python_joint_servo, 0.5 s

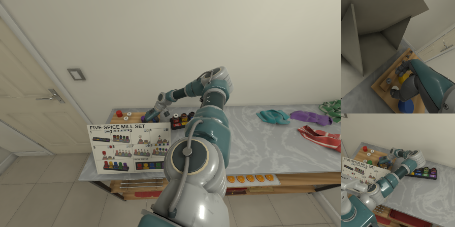R joints 69 96 -106 86 142 -37 -82, 366 -506 96, -2 0 -100, 80 60 -1, 45, tips 15 16 124, 24 77 125, 6 77 125, -10 40 66, -21 40 59. Torso joints 845. Base. Head -70 45. Camera 79 -84 709, 24 -67 -71, -94 -34 0
arm.servo_j([1.202, 1.670, -1.849, 1.508, 2.483, -0.651, -1.433])
arm.gripper.move(0.045)
arm.move_thumb(0.015, 0.016, 0.124)
arm.move_index(0.024, 0.077, 0.125)
arm.move_middle(0.006, 0.077, 0.125)
arm.move_ring(-0.010, 0.040, 0.066)
arm.move_little(-0.021, 0.040, 0.059)
torso.move(0.845)
base.move(0.000, 0.000, 0.000)
head.move(-1.222, 0.780)

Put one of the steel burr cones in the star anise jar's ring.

arm.servo_j([1.194, 1.617, -1.879, 1.487, 2.544, -0.629, -1.516])
arm.move_middle(0.006, 0.076, 0.125)
head.move(-1.221, 0.780)
